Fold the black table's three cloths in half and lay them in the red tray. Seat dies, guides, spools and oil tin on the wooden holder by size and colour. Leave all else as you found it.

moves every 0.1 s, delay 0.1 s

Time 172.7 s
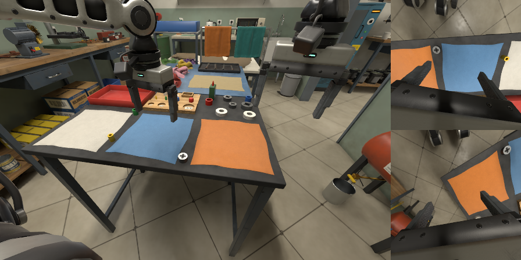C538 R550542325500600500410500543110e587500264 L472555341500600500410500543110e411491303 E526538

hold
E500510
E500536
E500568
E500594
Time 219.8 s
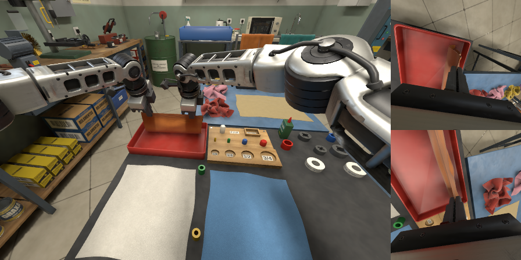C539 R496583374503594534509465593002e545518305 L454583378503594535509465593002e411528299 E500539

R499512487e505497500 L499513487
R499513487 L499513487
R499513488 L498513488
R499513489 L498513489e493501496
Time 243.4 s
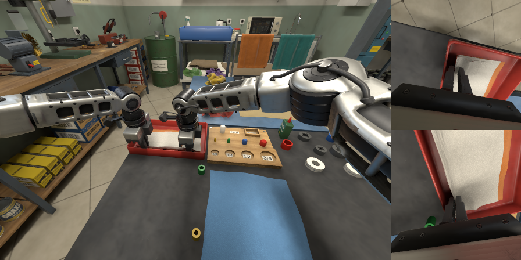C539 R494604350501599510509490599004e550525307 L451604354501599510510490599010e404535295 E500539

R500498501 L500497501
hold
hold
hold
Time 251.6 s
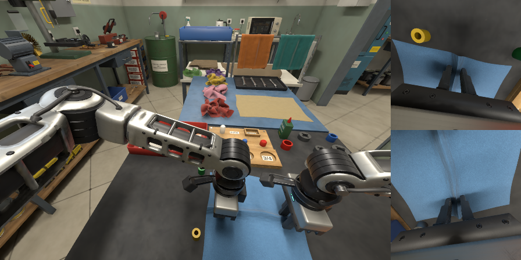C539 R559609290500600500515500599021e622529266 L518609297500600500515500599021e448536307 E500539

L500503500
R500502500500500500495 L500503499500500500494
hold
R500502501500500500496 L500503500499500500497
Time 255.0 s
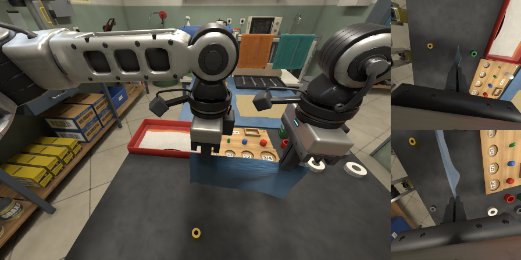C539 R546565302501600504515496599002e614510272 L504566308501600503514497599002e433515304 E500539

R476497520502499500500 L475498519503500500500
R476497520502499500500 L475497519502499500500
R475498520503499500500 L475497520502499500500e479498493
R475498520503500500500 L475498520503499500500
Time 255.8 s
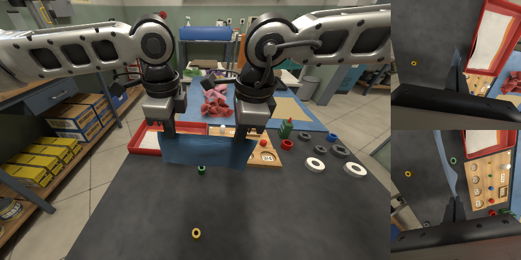C539 R525563320501599511512489599002e594504290 L483564325502599510513490599002e414516299 E500539

R476497520502499500500 L475498519503499500500
R476497521503499500500 L475498519502499500500
R476497521503500500500 L475497519502499500500
R476497520503500500500e473497508 L475497520503499500500
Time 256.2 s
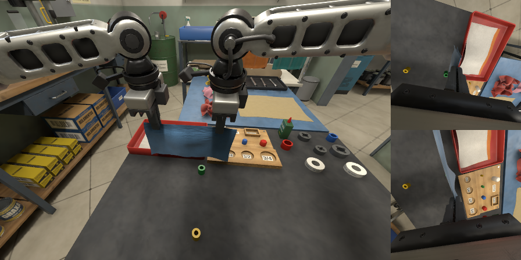C539 R514562329502599514512486598002e582503296 L472563333502599513512487598002e407518295 E500539

R476498520503499500500e473497507 L475497519
R476497520503499500500 L475497519503499500500
R476497521 L475498520
R477498521502499499500 L476498520502500500500e492499494
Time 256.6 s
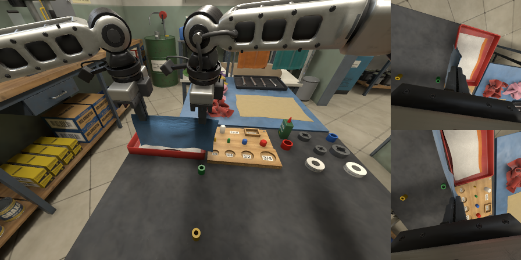C539 R503561337502599517511483598002e570502299 L461561342502598517510483598002e402519292 E500539

R480499521503499499500 L478498520503500500500
R483500522504500500500 L482499521504499500500
R490502524504500500500 L489502523503499500500
R497504526504500500500 L495504525503500500500
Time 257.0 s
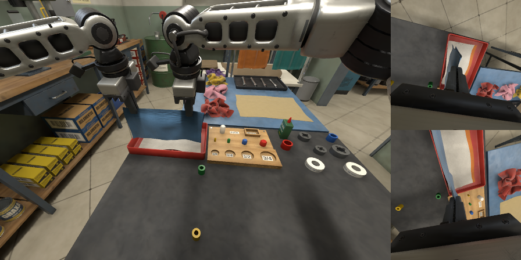C539 R495561347502598521510479597002e558504302 L452561351502598521510479597002e399519291 E500539

R501505527504500500500 L500505527504500500500
R503506527504500499500 L502506527504500500500
R504506528504500499500 L503506527504500500500
R504506528504500499500 L503506527504500500500
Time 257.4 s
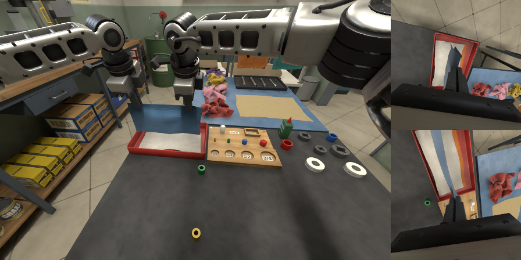C539 R495563358503597526510474596002e553508303 L452563362503597525510475596002e404521294 E500539

R504506527504500499500 L503506527505500500500
R503506527504500500500 L503506526504500500500
R503507525504500500500 L502507525504500500500e515501508
R503508523 L502508523504500499500
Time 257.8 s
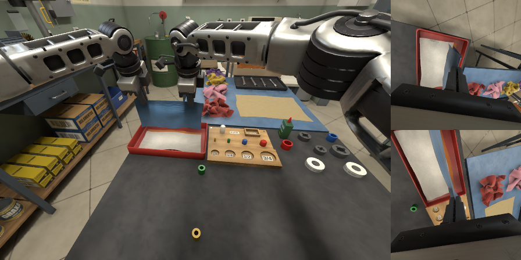C539 R496566370503595531510469595002e548512304 L454566374503595531510469595002e410523298 E500539

R502511518502500500500 L501510518
R501513514502500500500 L501513514
R502515511 L501515511
R502515509 L501515509
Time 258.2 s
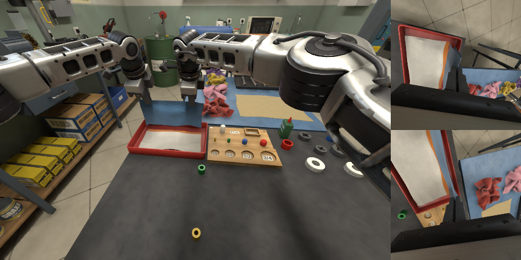C539 R497570377503594533510466594002e543517305 L454571382504594533510467594002e416525301 E500539

R501514508 L500515508
R501513507 L500513507
R501510505 L500510505
R501507503 L500506503
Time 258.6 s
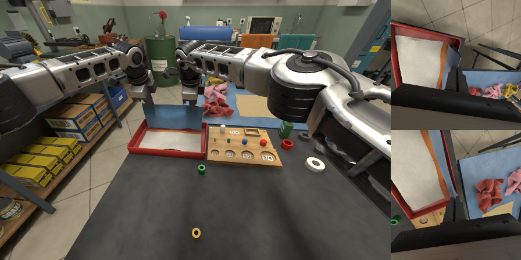C539 R497576381503594533510466594002e539522305 L455577385504594533510467594002e419528302 E500539

R500503502 L500502502
hold
hold
hold
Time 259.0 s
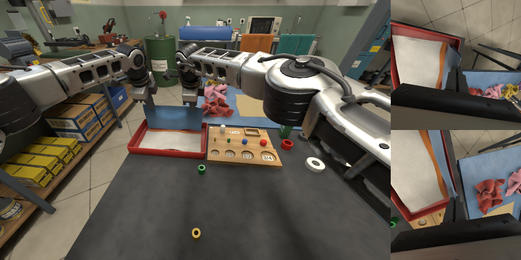C539 R497578381503594534510466594002e538524305 L455578386504594533510467594002e420529303 E500539

hold
hold
hold
hold
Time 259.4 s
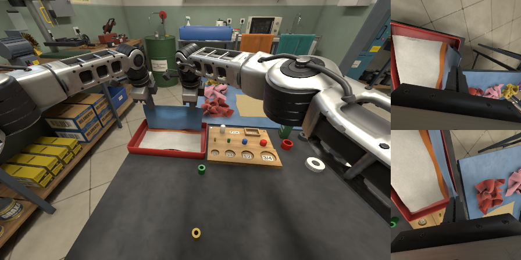C539 R497578381503594534510466594002e538524305 L455578386504594533510467594002e420529303 E500539

hold
hold
R500501498 L499501498
R500502495 L499502495501499500500
R499504492 L499504492
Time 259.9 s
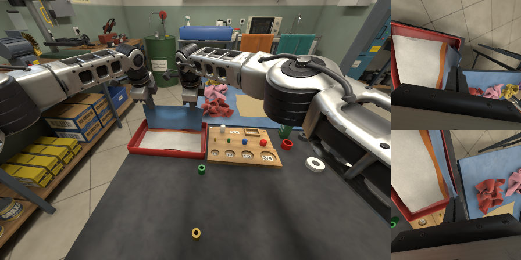C539 R497578381503594534510466594002e538524305 L455578385504594533510467594002e420529303 E500539

R499505488 L498506489
R499507486 L498507486
R499508485 L498508485499500501500
R499509485499500499500 L498509485
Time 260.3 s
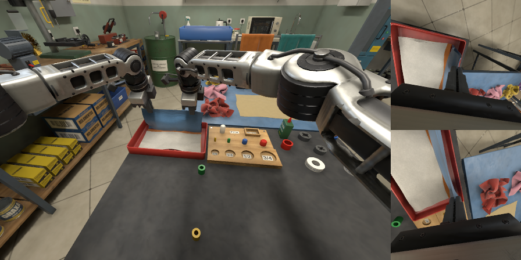C539 R496580376503594534510466594002e544522306 L454580381503594534509466593002e414530301 E500539

R499510486498500500500 L498510485498500500500e490501496
R499510486498500500500 L498511485498500500500e491501496
R499511486498500500500 L499511486498500500500e492501496
R499512486498500500500 L498511487498500500500
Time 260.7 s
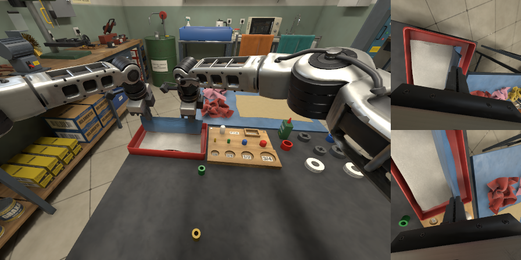C539 R496585370503595532510468594002e548522306 L454585374503595532509468594002e409531298 E500539

R499511486498500500500 L498510487498500500500
R499512486497500500500 L498513486497500501500
R499513487497500500500 L498513487497500501500
R499513488497500500500 L499513488497500500500
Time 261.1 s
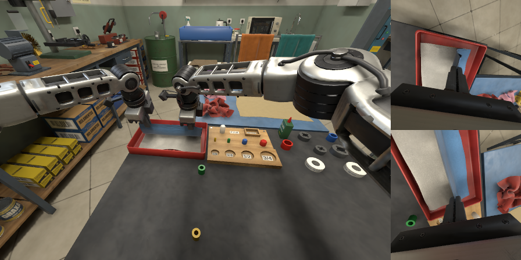C539 R495589364503596529509471595002e551522306 L453590368503596529509471595002e406532296 E500539

R499513488497500500500 L498513488497500500500
R499513488497500500500 L498513488497500501500
R499514488497500500500 L499513488497500501500
R499514488497500500500 L499514488497500500500
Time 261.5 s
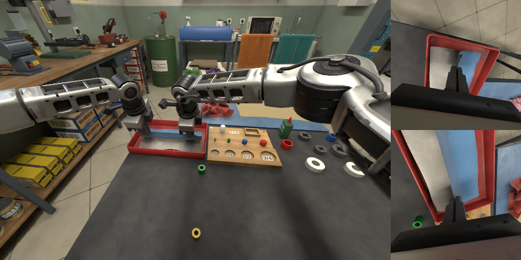C539 R495595359503597525510475596002e552524307 L452595363502597525510475596002e404534295 E500539

R499514488497500501500 L498514489497500500500
R499512490497500501500 L498513490497500501500
R500511491497500500500 L499512490497500501500
R500509493497500500500 L499509492
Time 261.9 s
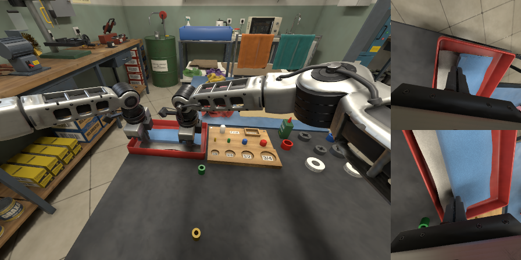C539 R494601354502598520510479597002e553527307 L452601358502598520510480597002e403537294 E500539

R499506495 L499505496498499500500
R500502498 L500502498
hold
L500500500
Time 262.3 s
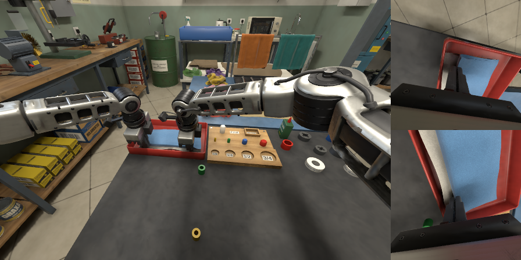C539 R494604352502598518510482598002e553528307 L452604356501598517509482598002e402538294 E500539

hold
R500500500500500500510 L500500500500501500510
R500499500500500500506 L500499501500501500506
R500498501499500500505 L500498501500500500505
L500497501
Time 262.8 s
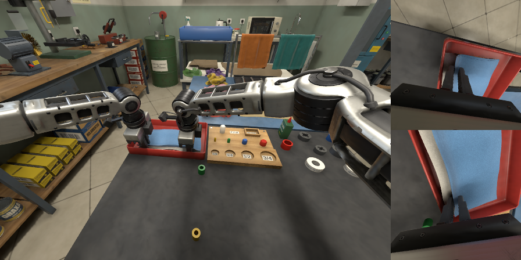C539 R494604352502598518510482598006e553528307 L452604356501598517510482598006e402538294 E500539

R500498501500500500506 L500497501500500500506
R500497500 L500498501
R500497501 L501498501
hold
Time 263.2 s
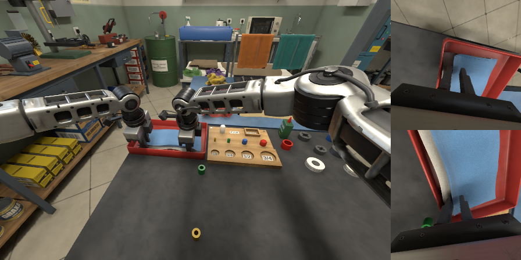C539 R494603352502598517510483598018e553528307 L452603356501598517510483598018e403538294 E500539

hold
hold
R500498500 L500498500500501499500
R500496499500499500503 L500496500500501499503
R499493499 L499493499
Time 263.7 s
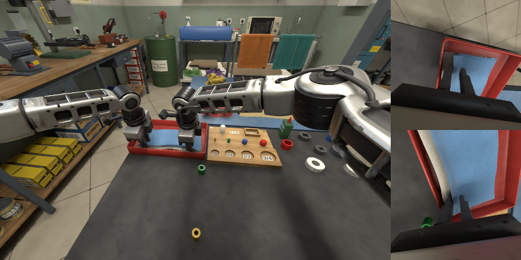C539 R494602352502598517510483598018e553528307 L452602356502598517510482598018e402537294 E500539

R499490499e497491500 L500490498
R500486498499500499500 L500485499499499500500
R500482498 L500481499e500488501
R500478498498501500500 L500477499498500500500
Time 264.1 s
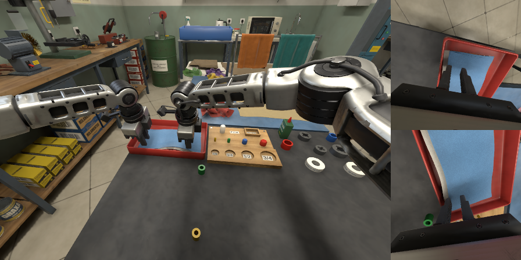C539 R494597352502599517509483598021e553524307 L452598356502599517510483598021e402536294 E500539

R502475499498502501503 L499475497
R505477500498504501500 L498476496498500500503
R509482500499508502500 L497480495497500500504
R513489500500512502500 L496486493
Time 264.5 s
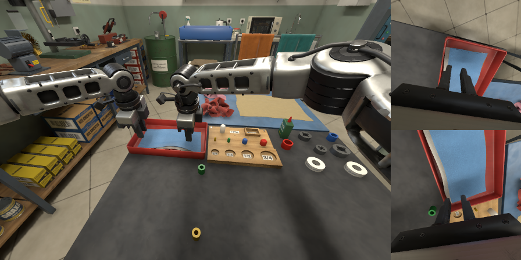C539 R495587351502599514512485598024e554519306 L451587355502599515510485598021e401530293 E500539

R516494500501514503505 L495490491498500501500
R517496500501515503500 L495492490
R517496501501516503503 L495493491499500500505
R517496501501516503500 L494492491498500500500
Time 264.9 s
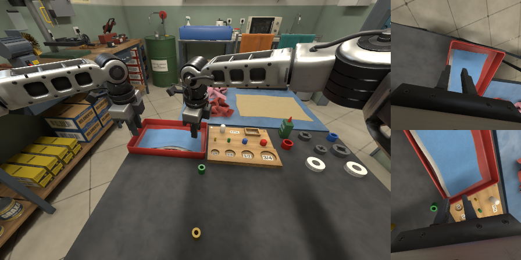C539 R501584351500599515532486594029e561516305 L449582351502599512510488599025e399528292 E500539

R517497501501516503503 L495492491
R518497501501516503500 L495492491499500500500
R518496500501516503503 L494493491498500500504
R517496500501516503500 L495493491
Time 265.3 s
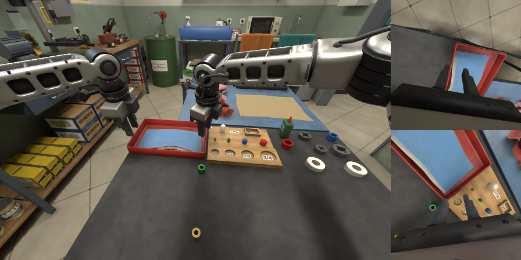C539 R509582352500599517555486583035e569515304 L447578347502600510510490599030e396527289 E500539

R517497501501516503503 L495493491498500500500
R517497501501516503500 L495492490
R518496501501516502503 L495492491499500500504
R518496500501516502500 L494492491499500500500
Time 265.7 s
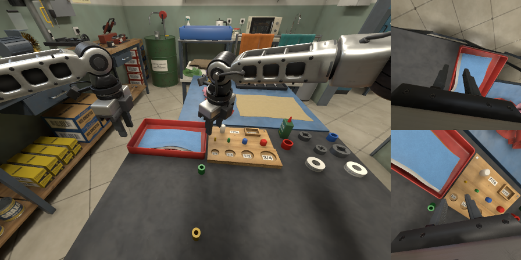C539 R516580352499598519574488567041e576513302 L445575343502600507510493599034e394526287 E500539

R517496500501516503503 L494492491498500500500
R517496501501515503500e513494494 L495492491498500500500
R518496501501515503503e513495494 L495493491498500501505
R518497500501516503500e513495493 L494493490
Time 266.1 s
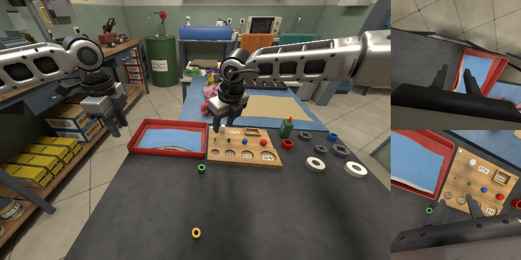C539 R524579352500598520588490547047e581511299 L442572339502600505510495599038e392525285 E500539

R518497500501516503503 L495493490498500500500
R517496501501516503500 L495492491
R517496501501516503503 L495492491499500500504
R518497501501516503500 L494492491499500500500
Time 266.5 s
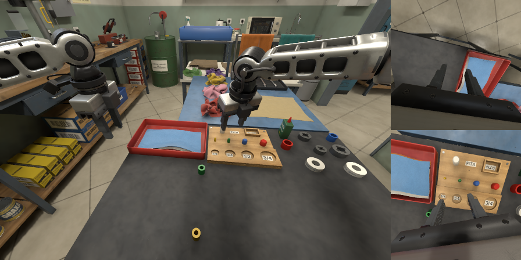C539 R532577352500598522597494524053e587510296 L440569335501600503510497599043e389524282 E500539

R518496500501516502503 L494492491498500500500
R516496500501515502500 L495493492
R514497501501513502500 L496494492499500501503
R511498500501509502500 L497495494499500501500
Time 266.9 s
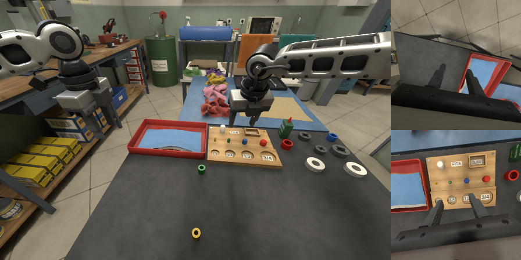C539 R539576352502597523600498500059e592509293 L438565331501600501510499599047e387523280 E500539

R507499500500506501500 L498497496499500500500
R503499500500503501500
R501500500
hold
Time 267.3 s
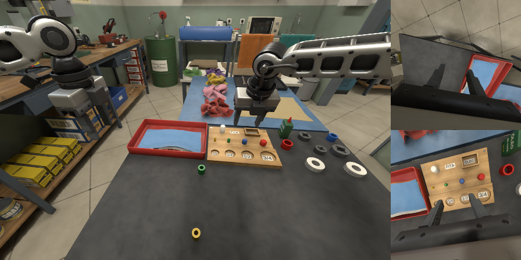C539 R543575353502597524600500490059e594509292 L437564329501600500510500599050e387522279 E500539

hold
R506501500
R513501500500501500500
R523502499500502500500
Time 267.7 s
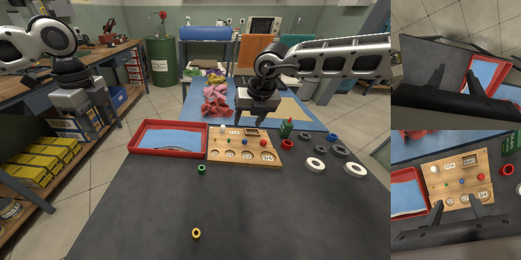C539 R544575352502597524600501490059e595509291 L437564329501600500510500599050e387522279 E500539

R531502499499502499497
R538503499499502500500
R542503499499503500500
R543504498499503500500e520504482
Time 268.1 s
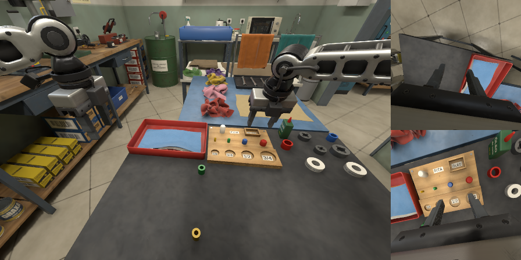C539 R556576352503597523599500487056e603511286 L437564329501600500510500599050e387522279 E500539

R542504498500503500500e518503483 Le500496499
R542503499500503499500
R543503499499503499500
R543504498499503500497
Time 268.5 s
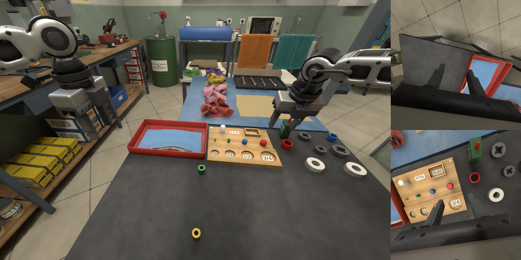C539 R575578352504597522598500482056e611514279 L437564329501600500510500599050e387522278 E500539

R542504498499503500496
R542504499500503500500
R541505499500503500500
R537508500
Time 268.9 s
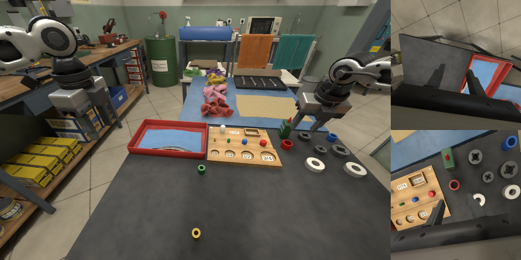C539 R594580351505598521598500478052e617517272 L437564329501600500510500599050e387522278 E500539

R532512500499501499500
R528518501
R524521501500501500500
R522523502
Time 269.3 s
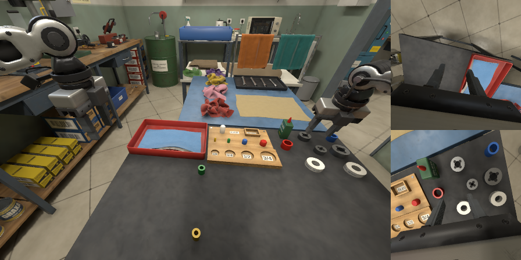C539 R608585351505598520597499476052e619521270 L437564329501600500510500599050e387522278 E500539

R522523502e500507501
R520521502e499505502
R518518502
R513514501
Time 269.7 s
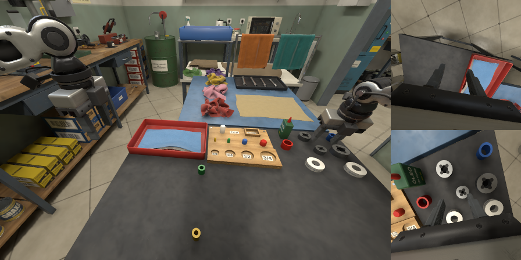C539 R618595352505598520597500476052e619524271 L437564329501600500510500599050e387522278 E500539

R508509500
R503504500
hold
hold
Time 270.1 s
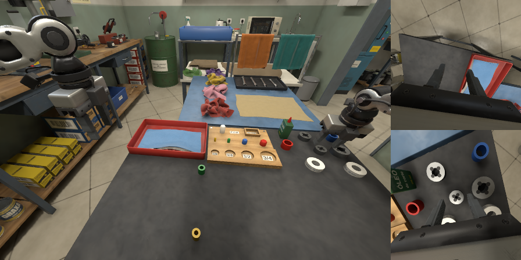C539 R622599352505598520597500476052e619526271 L437564329501600500510500599050e387522278 E500539

R500502500
R500504500
R500508501
R500511501500500500497
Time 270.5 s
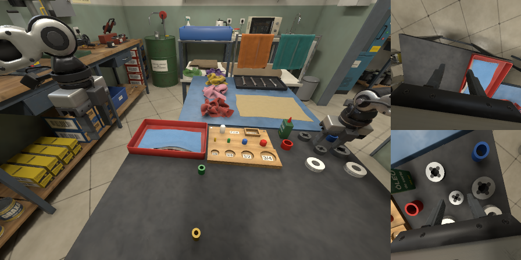C539 R622600352505598520597500476052e619526271 L437564329501600500510500599050e387522278 E500539

R501512500
R501512500
R500509500
R500506501
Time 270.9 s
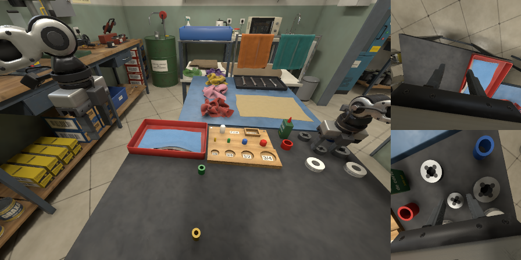C539 R622606352505598520597500476049e618528273 L437564329501600500510500599050e387522278 E500539

hold
hold
hold
R500500500500500500460
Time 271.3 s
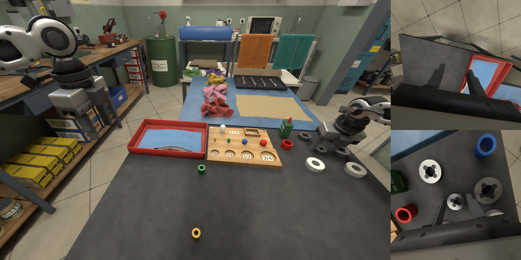C539 R622607352505598520597500476049e618529273 L437564329501600500510500599050e387522278 E500539

R500500500500500500460
R500500500500500500463
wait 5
R500496500
R500492499
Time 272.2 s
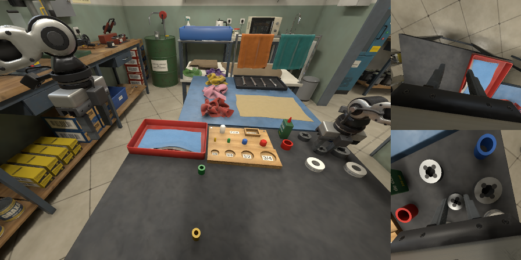C539 R622606352505598520597500476037e618529273 L437564329501600500510500599050e387522278 E500539

R499485500
R496480500
R489478500
R482481498500499500500
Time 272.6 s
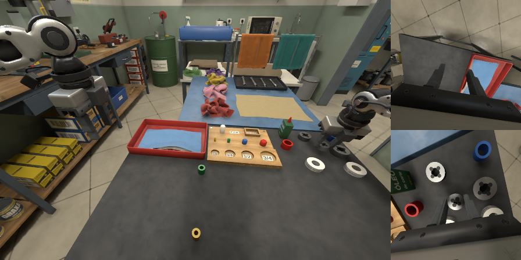C539 R621600352505598520597500476037e619527272 L437564329501600500510500599050e387522278 E500539

R473487497
R465492497500499500500e498490501
R460496498500498500500
R458498498500498500500
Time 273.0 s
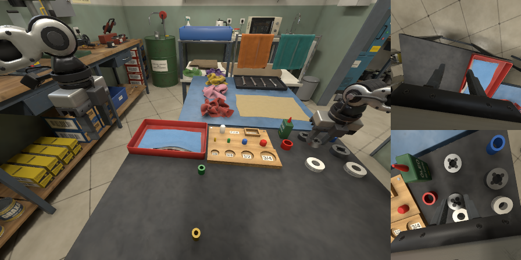C539 R608595351505598521597500477037e619523271 L437564329501600500510500599050e387522278 E500539

R457500497500498500500 L500500500
R456500497500498501500
R456500497500497501500
R457500496
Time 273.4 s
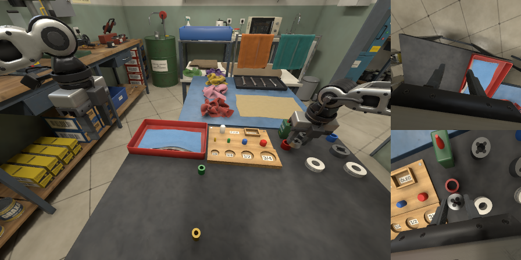C539 R589595350504598521598500480037e616521275 L437564329501600500510500599050e387522278 E500539

R457500496500498500500e486493516
R457500497500497500500
R457499497
R457499497500498500500
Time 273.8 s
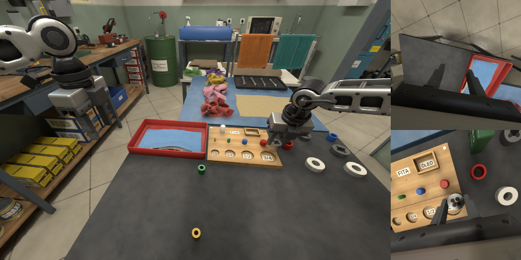C539 R570595348504598521599500484037e611519281 L437564329501600500510500599050e387522278 E500539

R457499497500498500500
R457500497500497500500
R457500497e475495519
R458500497500498501500e474495518
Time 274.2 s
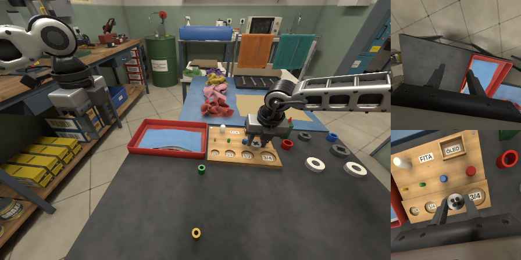C539 R552595347503598521599499487037e602518289 L437564329501600500510500599050e387522278 E500539

R462502498500498501500
R468505498500498500500
R476507498
R484509498
